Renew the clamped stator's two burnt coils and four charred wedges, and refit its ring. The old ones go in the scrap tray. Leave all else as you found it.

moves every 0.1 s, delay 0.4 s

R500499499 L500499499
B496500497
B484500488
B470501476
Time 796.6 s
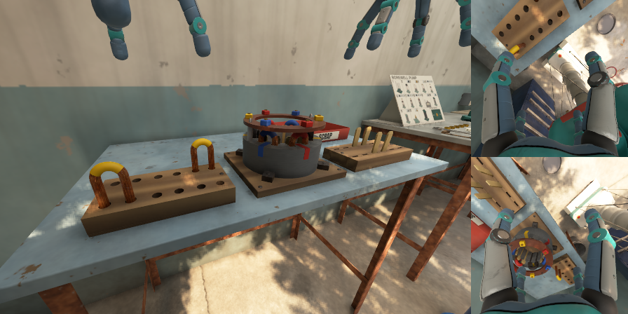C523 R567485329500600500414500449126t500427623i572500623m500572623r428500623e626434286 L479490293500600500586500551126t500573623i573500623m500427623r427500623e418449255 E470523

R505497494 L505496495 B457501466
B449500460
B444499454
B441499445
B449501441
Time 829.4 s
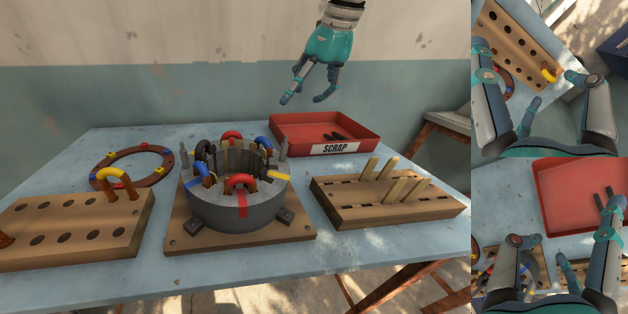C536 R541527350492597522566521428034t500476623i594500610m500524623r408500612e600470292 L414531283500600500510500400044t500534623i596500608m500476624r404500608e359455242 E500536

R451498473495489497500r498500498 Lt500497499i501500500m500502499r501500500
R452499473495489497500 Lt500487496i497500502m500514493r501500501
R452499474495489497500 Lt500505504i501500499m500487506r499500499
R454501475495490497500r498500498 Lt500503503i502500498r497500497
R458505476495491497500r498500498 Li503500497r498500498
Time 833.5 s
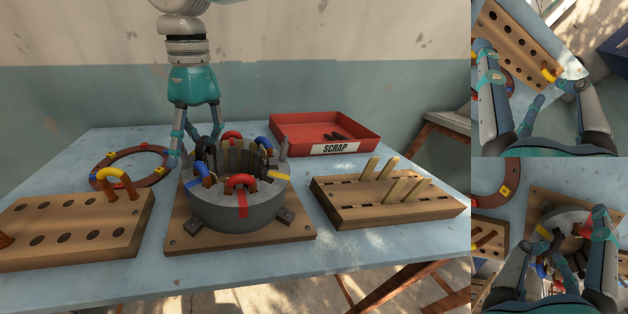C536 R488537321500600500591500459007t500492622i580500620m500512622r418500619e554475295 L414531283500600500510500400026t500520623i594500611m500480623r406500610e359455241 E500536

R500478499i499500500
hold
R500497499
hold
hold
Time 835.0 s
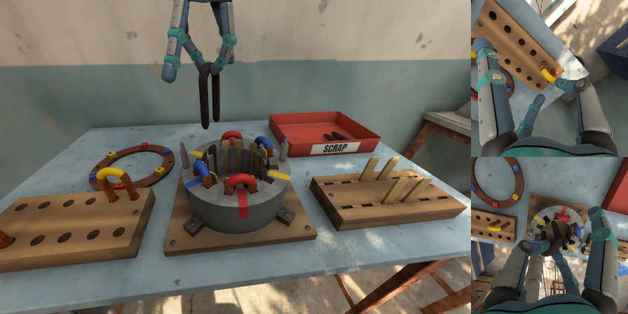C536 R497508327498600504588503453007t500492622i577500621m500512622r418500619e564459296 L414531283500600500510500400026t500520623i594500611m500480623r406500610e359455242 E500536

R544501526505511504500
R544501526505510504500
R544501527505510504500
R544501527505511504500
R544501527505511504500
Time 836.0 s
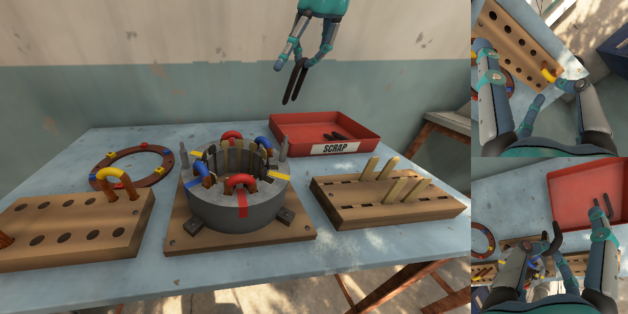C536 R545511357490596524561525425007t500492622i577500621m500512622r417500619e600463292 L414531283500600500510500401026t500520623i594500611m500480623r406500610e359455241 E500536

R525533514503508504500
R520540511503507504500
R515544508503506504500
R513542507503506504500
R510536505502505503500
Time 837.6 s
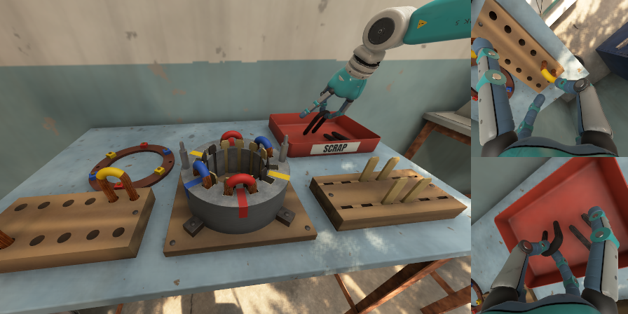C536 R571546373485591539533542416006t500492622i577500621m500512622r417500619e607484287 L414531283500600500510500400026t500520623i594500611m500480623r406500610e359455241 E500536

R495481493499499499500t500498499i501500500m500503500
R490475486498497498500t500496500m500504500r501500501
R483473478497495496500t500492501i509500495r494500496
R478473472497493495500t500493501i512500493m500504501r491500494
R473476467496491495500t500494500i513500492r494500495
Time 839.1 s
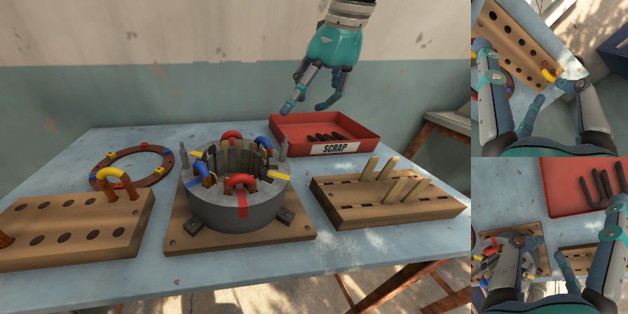C536 R540527335493598518568518429026t500480623i596500609m500519623r409500613e605470290 L414531283500600500510500400026t500520623i594500611m500480623r406500610e359455242 E500536

R469501462494489497500
R473508467495491498500
R480516474495493498500
R487523483497495499500
R493525491
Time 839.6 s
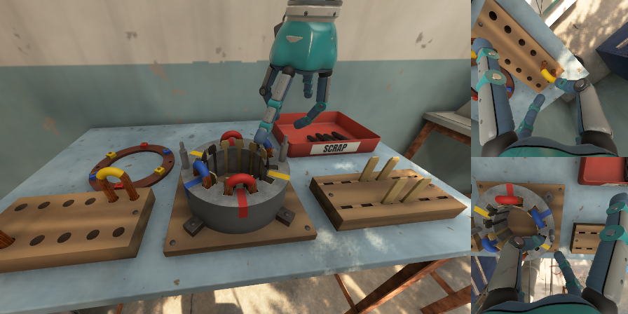C536 R522528313498600505583504444026t500480623i596500608m500520623r410500614e593470295 L414531283500600500510500400026t500520623i594500611m500480623r406500610e359455242 E500536

R497520496499499500500
R500513499
R500505500
hold
R500499499
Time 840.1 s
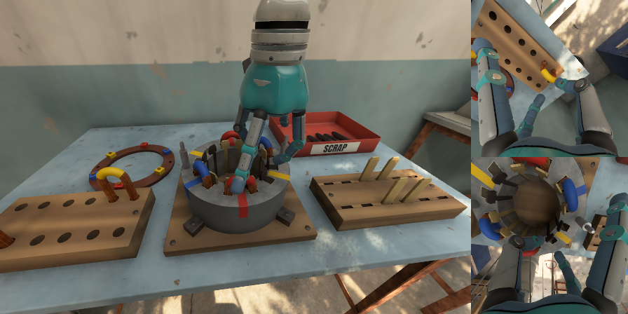C536 R515539305500600500587500451026t500480623i596500608m500520623r410500614e586477296 L414531283500600500510500400026t500520623i594500611m500480623r406500610e359455242 E500536

hold
R500500499t500504500m500496500r494500495
R501504499m500495500
R501509498500501500500t500505500m500495500
R500510498t500505500m500495500
R500508499t500504500m500495500
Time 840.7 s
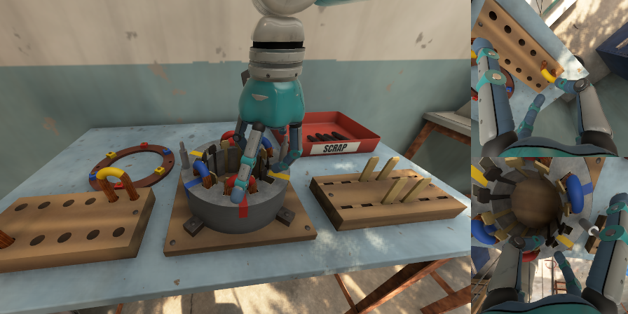C536 R515541305500600500587500451025t500481623i596500608m500519623r409500613e586478295 L414531283500600500510500400026t500520623i594500611m500480623r406500610e359455242 E500536

R500504500t500505500m500495500
Rt500505500m500494500
R500499499t500505500m500494500
Rt500505500m500494499
Rt500505500m500494499
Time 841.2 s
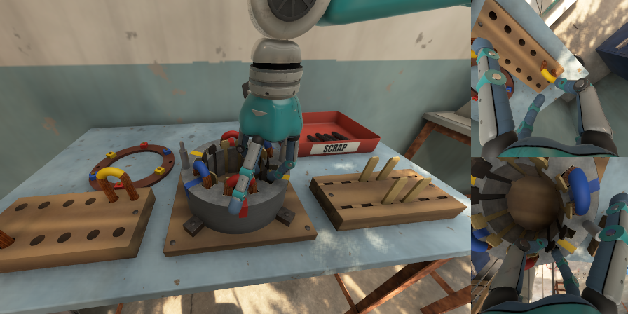C536 R516546305500600500587500450010t500488623i596500608m500512624r404500609e586481295 L414531283500600500510500400026t500520623i594500611m500480623r406500610e359455242 E500536

Rt500507496i499500501m500488493
Rt500521484i496500503m500469474r502500502
Rt500531469i495500504m500459451r505500504
Rt500533465i495500504m500459445r507500506
Ri495500504m500458445
Rt500532468i495500504r505500504
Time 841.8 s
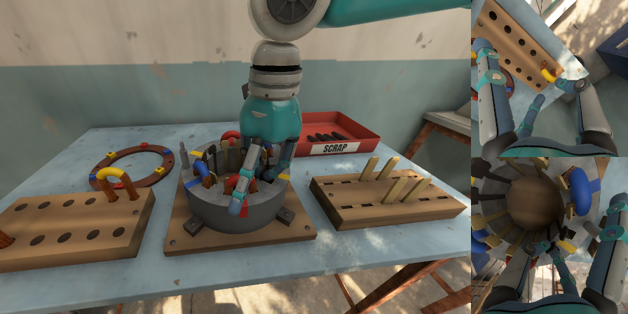C536 R516546305500600500587500450000t500493624i596500609m500506624r404500609e586481295 L414531283500600500510500400026t500520623i594500611m500480623r406500610e359455242 E500536

Ri494500504m500458446r505500504
Ri494500504
Ri494500504r503500502
R500496499i494500503
R500493499i494500503
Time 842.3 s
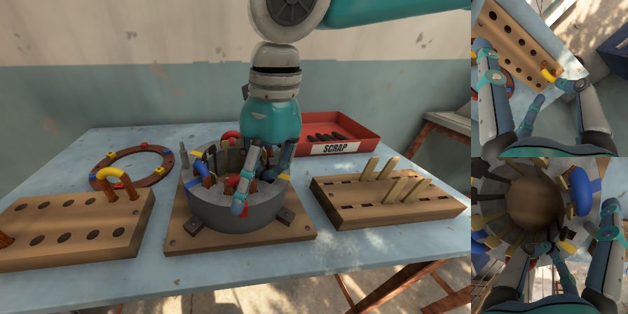C536 R516546305500600499586500450000t500495622i589500615m500505622r411500615e586481295 L414531283500600500510500400026t500520623i594500611m500480623r406500610e359455241 E500536

R500487499i494500503r501500501
R500475499i495500503r502500501
R500464499e503478502
R500454499r501500500e503474502
R500452499e503474501
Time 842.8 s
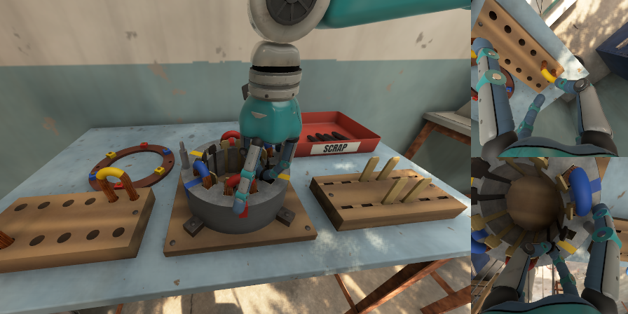C536 R516546305500600499586499450000t500495622i580500620m500505622r415500618e586480295 L414531283500600499510499400026t500520623i594500611m500480623r406500610e359455241 E500536

R500460499e500477501
R500471499e501483500
R501491498e501494500
Re500499500
hold
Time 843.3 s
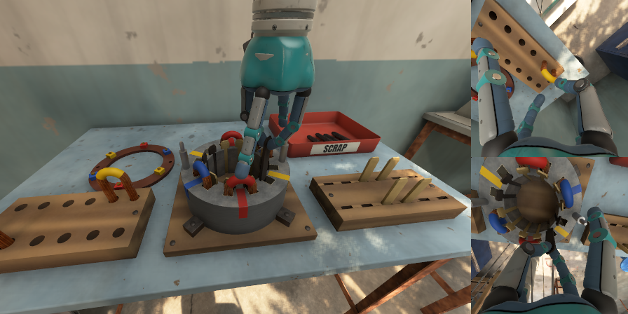C536 R515527305500600500587500450000t500495622i576500622m500505622r420500621e587469296 L414531283500600500510500400026t500520623i594500611m500480623r406500610e359456241 E500536

hold
R500493499
R501487501
R504481506501502500500
R508478512503504501500
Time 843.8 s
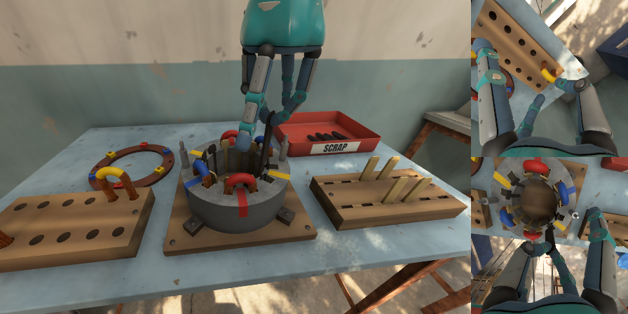C536 R516522305500600499587500450000t500495622i575500622m500505622r420500621e587466296 L414531283500600500510500401026t500520623i594500611m500480623r406500610e359455241 E500536

R514481522504507501500
R520488531505510502500
R525495540506512503500
R528500544507513503500
R530503546508514503500
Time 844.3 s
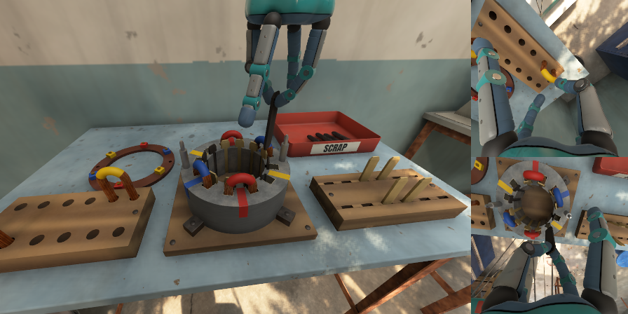C536 R518514309499600502584502447000t500495622i575500622m500505622r420500621e590461295 L414531283500600500510500400026t500520623i594500611m500480623r406500610e359455241 E500536

R529503545508514504500
R529503545507514505500
R529503545507514505500
R528503545507513505500
R528504544507513505500
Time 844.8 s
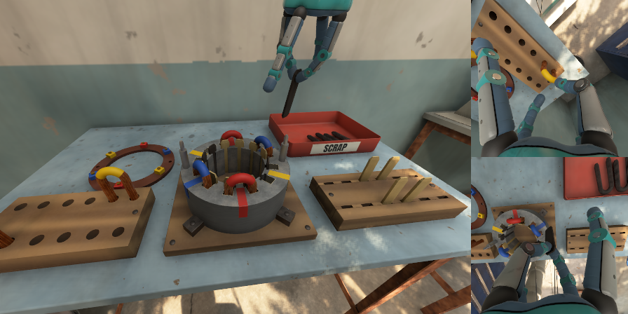C536 R533513332496599515569514429000t500495622i575500622m500505622r420500621e600462292 L414531283500600500510500400026t500520623i594500611m500480623r406500610e359455241 E500536

R525511540506513505500
R522519534506511505500
R517531527506510505500
R513539520505509505500
R510545515504507505500
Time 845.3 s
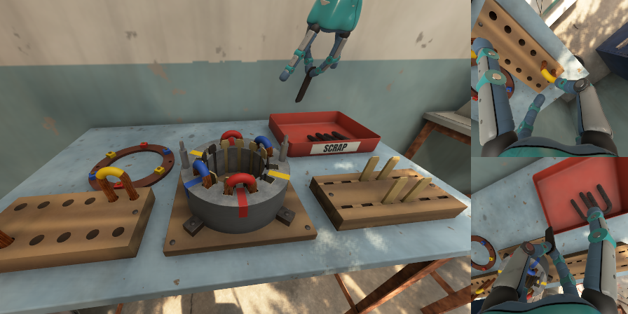C536 R549516357492595529546529416000t500495622i575500622m500505622r420500621e603467291 L414531283500600500510500400026t500520623i594500611m500480623r406500610e359455241 E500536

R508546512503506504500
R506540509503505503500
R503531506502504502500
R502520503
R501510500
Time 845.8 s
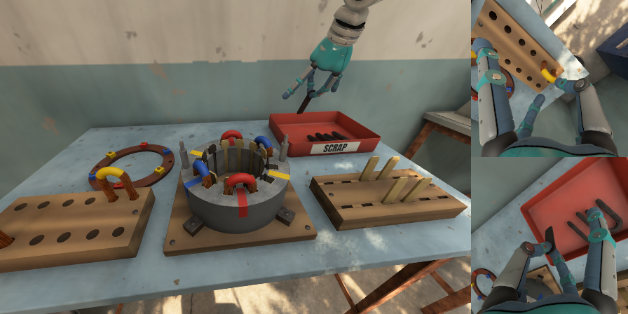C536 R557536370489592538529539413000t500495622i575500622m500505622r420500621e602480291 L414531283500600500510500400026t500520623i594500611m500480623r406500610e359455241 E500536

R500503499501500500500
hold
hold
hold
hold
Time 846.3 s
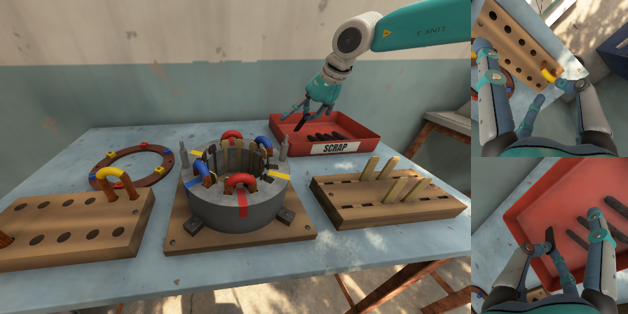C536 R558549373489591540524542412000t500495622i575500622m500505622r420500621e599486290 L414531283500600500510500400026t500520623i594500611m500480623r406500610e359455241 E500536

Rt500518487m500471477r498500499
R500497499t500501500m500499500r499500500
R500493499t500499500m500501500
R499488498t500498499m500502499
R496481494499497499500t500497499m500503499
R493473488498494497500t500492499i506500497m500508499r496500497
R489467482498491495500t500487501i512500493m500513500r491500494
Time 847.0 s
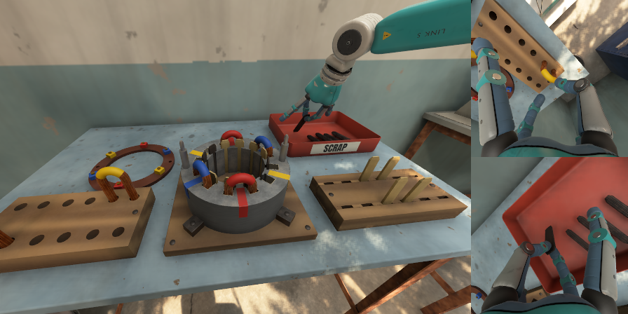C536 R558549373489591541524542413001t500493623i575500622m500507624r420500621e600486290 L414531283500600500510500400026t500520623i594500611m500480623r406500610e359455241 E500536

R485467475497488494500t500490501m500510500
R482470471496486493500t500495501i511500493m500506501r491500493
R481475470495485492500i511500492r493500495
R480483469495484493500i509500493r493500494
R480489469495484493500
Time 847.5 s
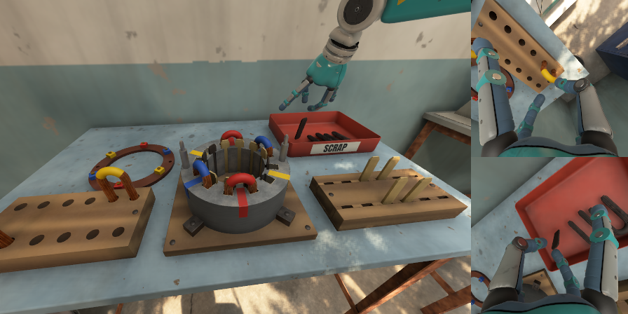C536 R553535365490593537538538415022t500482623i584500618m500517622r413500616e603477290 L414531283500600500510500400026t500520623i594500611m500480623r406500610e359455241 E500536

R481494469495484494500i503500497
R480497469495484494500r498500498
R480498468494483494500i501500499
R480498468494483495500
R480499469494484496500
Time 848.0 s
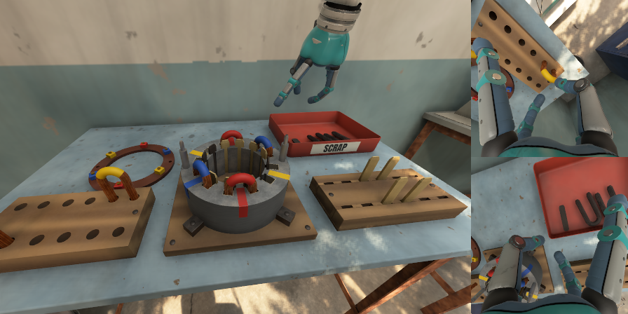C536 R542527349493596526565524428026t500481623i595500609m500520623r405500609e603471291 L414531283500600500510500400026t500520623i594500611m500480623r406500610e359455241 E500536

R480499469495484496500
R480498469495483496500
R480498469494483496500
R480499469494484497500
R481501470494484497500
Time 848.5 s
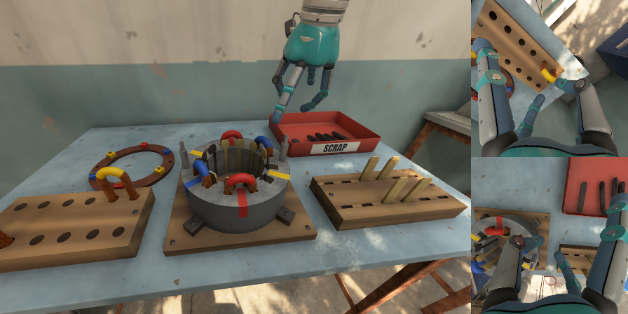C536 R531527332496599514586510450026t500481623i596500608m500520623r404500608e598469293 L414531283500600500510500400026t500520623i594500611m500480623r406500610e359455241 E500536

R484508474495486498500
R487516480496489499500
R492523487497493499500
R496525493
R498521497500499500500
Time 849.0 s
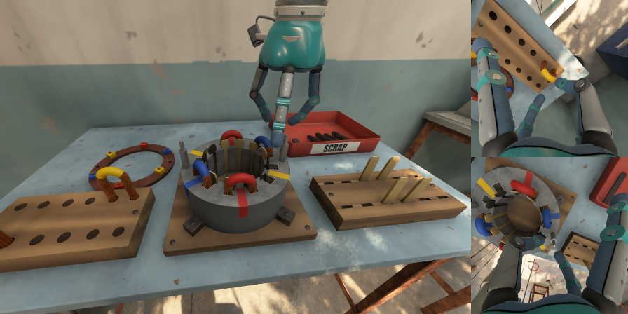C536 R521529316499600503598501478026t500481623i596500608m500520623r404500608e590470295 L414531283500600500510500400026t500520623i594500611m500480623r406500610e359455241 E500536

R499513499
R500505500
hold
R501499499
hold
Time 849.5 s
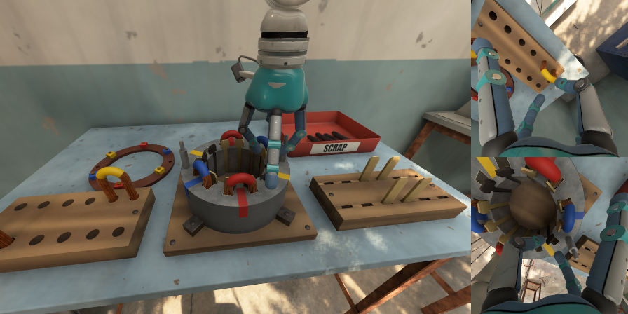C536 R518540312500600500599500485026t500481623i596500608m500520623r404500608e587477295 L414531283500600500510500400026t500520623i594500611m500480623r406500610e359455241 E500536

R500500499t500504500m500495500
R500504499
R501509498t500504500m500494500
R501510498t500505500m500494500
R500509499m500494500
Rt500505500m500494499
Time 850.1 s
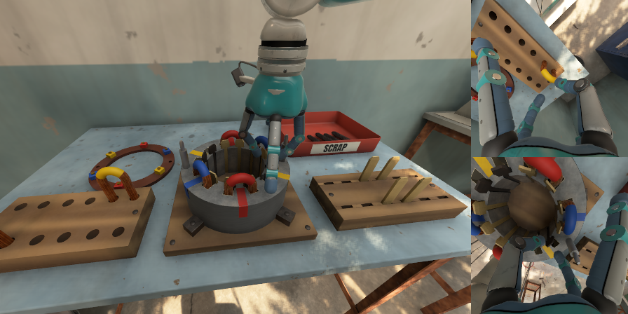C536 R519542312500600500599500485020t500483623i596500608m500517623r404500608e587477295 L414531283500600500510500400026t500520623i594500611m500480623r406500610e359455241 E500536

R500500499t500505500m500494499
Rt500505500m500494500
Rt500505500m500495500
Rt500505500m500495500
Rt500508495i499500501m500488492r501500501
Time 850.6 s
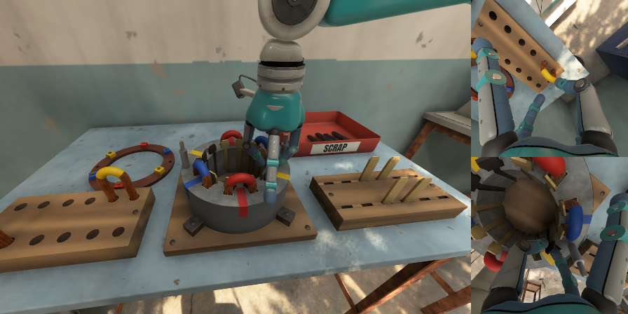C536 R519546312500600500599500485006t500490623i596500608m500509623r404500608e587480295 L414531283500600500510500400026t500520623i594500611m500480623r406500610e359455241 E500536

Rt500521483i497500503m500469472r503500503
Rt500531469i495500504m500459449r505500504
Rt500533466i495500504m500459445r505500504
Ri495500504m500459446r505500504
Rt500532468i495500504r505500504
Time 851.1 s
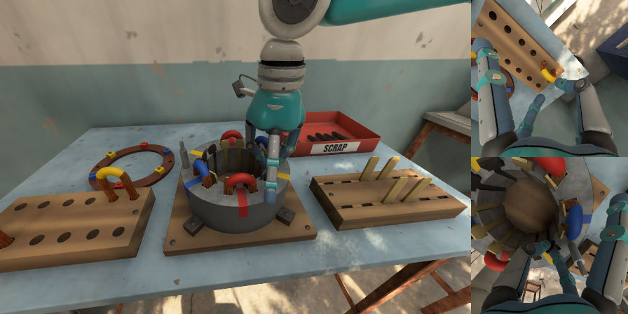C536 R519546312500600500599500485000t500494623i596500609m500505623r404500609e587480295 L414531283500600500510500400026t500520623i594500611m500480623r406500610e359455241 E500536

R500495499i495500504r505500504
R500491499i494500504r506500504
R500480500i494500504r506500504
R500468500i494500504r506500504
R500457499i494500503r506500503e502472502
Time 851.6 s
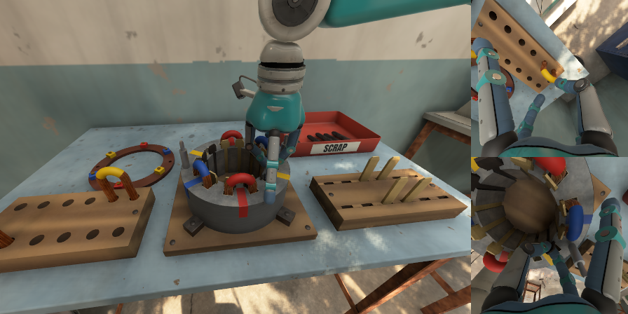C536 R519546312500600500599500485000t500495622i588500615m500505622r412500615e587480295 L414531283500600500510500400026t500520623i594500611m500480623r406500610e359455241 E500536

R500449499e503471501
R500455499e503476500
R500467499i497500501r503500501
R500485498i496500502r504500502
R500498499
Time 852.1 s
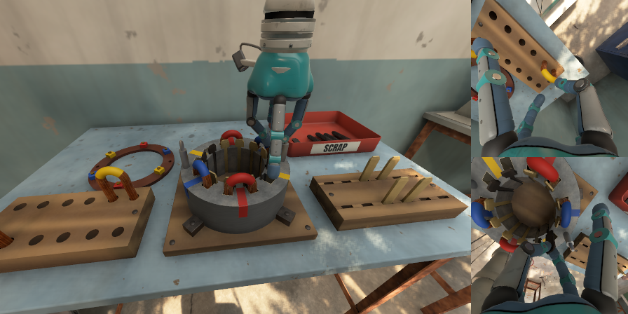C536 R519530312500600500599500485000t500495622i580500620m500505622r420500620e588470295 L414531283500600500510499400026t500520623i594500611m500480623r406500610e359455241 E500536

hold
hold
R500494499
R500488500
R503481504501502501500
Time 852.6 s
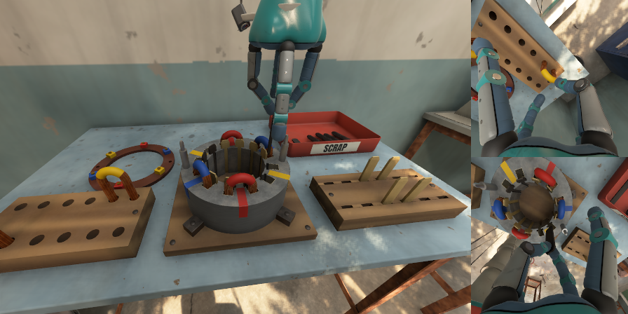C536 R519522312500600500599500485000t500495622i575500622m500505622r425500622e589465295 L414531283500600500510500400026t500520623i594500611m500480623r406500610e359455241 E500536

R507478510501504501500
R512481519503507502500
R516487528504510504500
R521495536505513505500
R524501541506514506500
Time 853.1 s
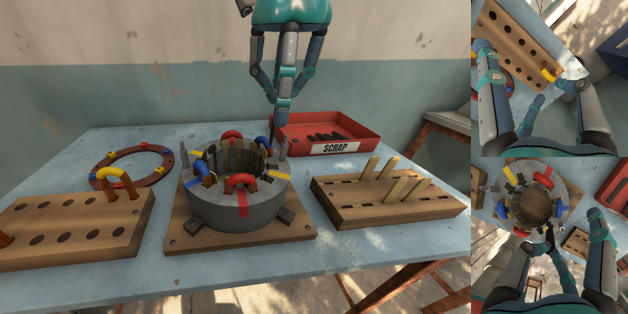C536 R520515314499600501598501482000t500495622i575500622m500505622r425500622e590462295 L414531283500600500510500400026t500520623i594500611m500480623r406500610e359455241 E500536

R525503543506514506500
R525503543505515507500
R524503542505515507500
R524503542505515507500
R524505542505514508500
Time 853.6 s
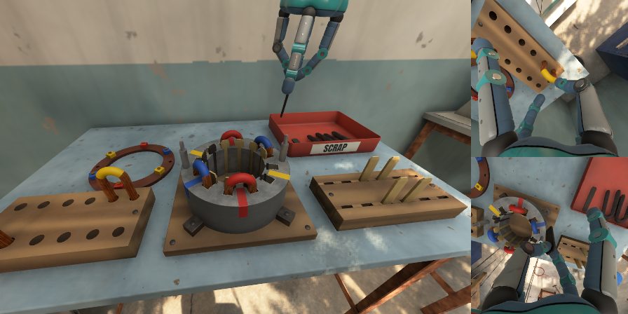C536 R532513334491599512591513460000t500495622i575500622m500505622r425500622e599462292 L414531283500600500510500400026t500520623i594500611m500480623r406500610e359455241 E500536

R523507540505513508500
R520514534504512507500
R516522527503511507500
R512533521503510506500
R509541515503508505500
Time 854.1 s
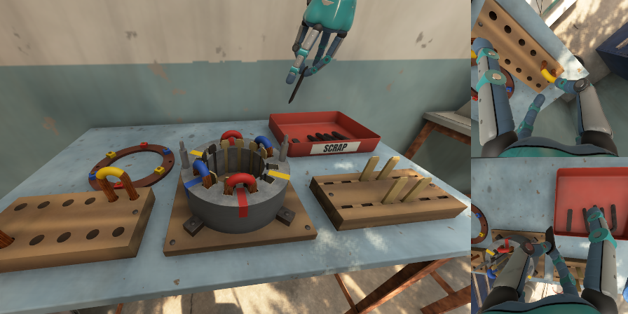C536 R545516358482595524574529439000t500495622i575500622m500505622r425500622e602467291 L414531283500600500510500400026t500520623i594500611m500480623r406500610e359455241 E500536

R507544511502506505500
R505543509502506504500
R504536506501505503500
R502528504501503502500
R501517502
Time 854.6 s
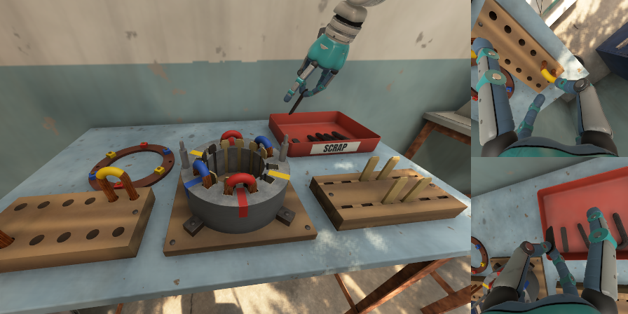C536 R551535369476592531559539429000t500495622i575500622m500505622r425500622e601480291 L414531283500600500510500400026t500520623i594500611m500480623r406500610e359455241 E500536

R501509500
R500503499
R500500499
Rt500531469m500459445
hold
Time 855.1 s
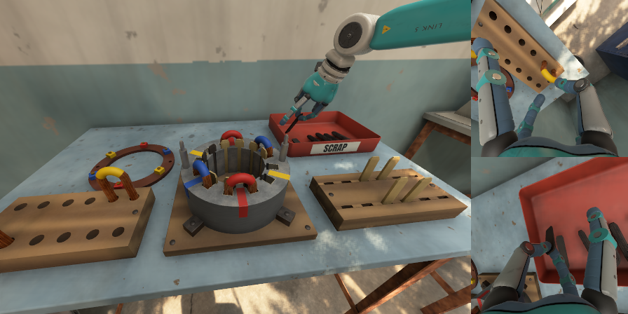C536 R553549372475591534554542427000t500495622i575500622m500505622r425500622e598487290 L414531283500600500510500400026t500520623i594500611m500480623r406500610e359455241 E500536

hold
hold
hold
R499497499
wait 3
Rt500518487m500472477
R500497499t500501500m500499500
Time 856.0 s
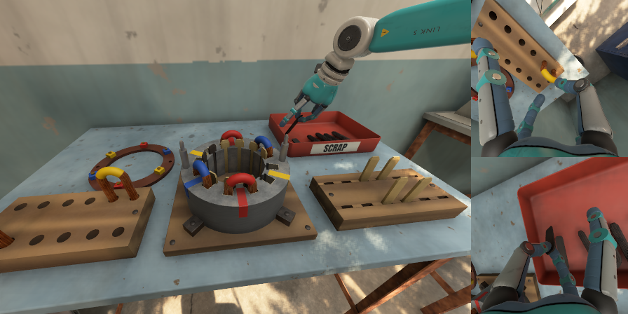C536 R553549372475591534554542427000t500495622i575500622m500505622r425500622e598488290 L414531283500600500510500400026t500520623i594500611m500480623r406500610e359455241 E500536

R500493499t500499500m500501500
R499488498t500498500m500502500
R494479495499499499500t500497499m500503499
R488471490499498498500t500492499i506500497m500509499r494500497
R480467484498497497500t500487500i512500494m500513499r488500494
R474466478497495495500t500491501i514500492m500511500r484500490
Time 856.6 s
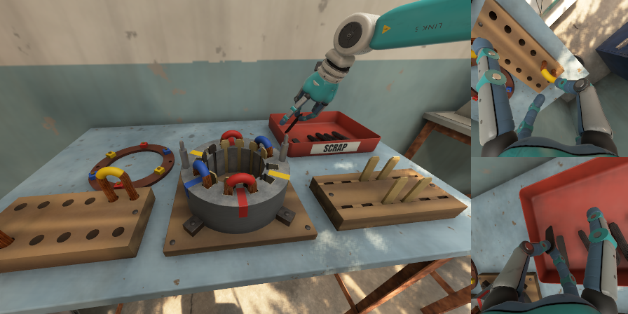C536 R552547372475591534554542427002t500492623i575500622m500508623r425500622e599486290 L414531283500600500510500400026t500520623i594500611m500480623r406500610e359455241 E500536

R469469474496494494500i511500493m500506501r486500490
R465476471495494494500i506500495r490500492
R462484469495493493500i505500496
R460490468495492493500r496500497
R459495467494492493500
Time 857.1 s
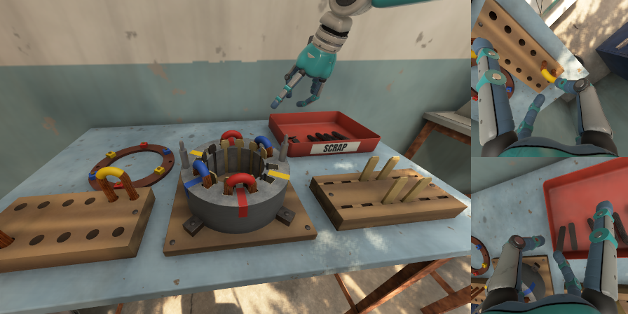C536 R541531362480594528562535429025t500481623i588500616m500519622r411500614e598476293 L414531283500600500510500401026t500520623i594500611m500480623r406500610e359455241 E500536

R459498467494492494500
R459498467494492494500i503500497
R458498466494492494500i503500497
R458499466494492494500
R460501467494492494500
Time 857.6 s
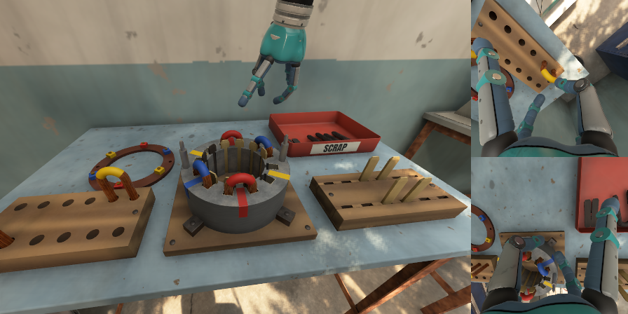C536 R519527345488598516575519437026t500480623i590500614m500520623r404500609e584471296 L414531283500600500510500400026t500520623i594500611m500480623r406500610e359455241 E500536

R466508472494493495500
R473515478495495497500
R482522485497497498500
R491525492499498499500
R496520496
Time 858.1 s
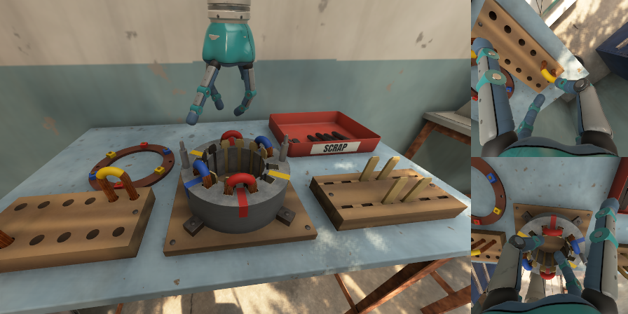C536 R497529328498600503585503447026t500480623i590500614m500519623r404500609e564471297 L414531283500600500510500400026t500520623i594500611m500480623r406500610e359455241 E500536

R499512498
R500506499
hold
hold
hold
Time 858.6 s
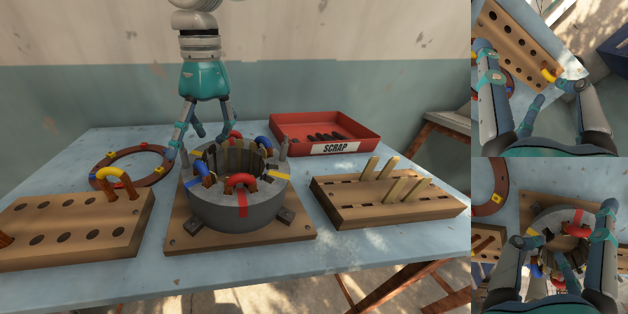C536 R492540324500600500587500450026t500480623i590500614m500519623r404500609e558477295 L414531283500600500510500400026t500520623i594500611m500480623r406500610e359455241 E500536

R501504501500499500500t500505500i506500494m500495500
R501510501
R500511500t500505500m500495500
R500508499t500505500m500495500
R500504499t500505500m500495500
Rt500505500m500495500
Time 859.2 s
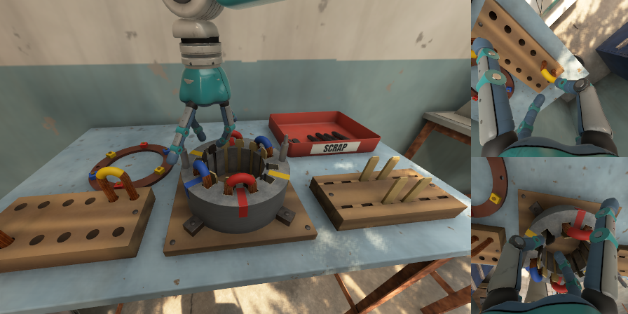C536 R492542324500600500587500451022t500483623i591500613m500518623r404500609e557479295 L414531283500600500510500400026t500520623i594500611m500480623r406500610e359455241 E500536

Rt500505500m500494500
Rt500505500m500494500
Rt500505500m500494500
Rm500494499
Rt500514490i503500498m500478484r501500501
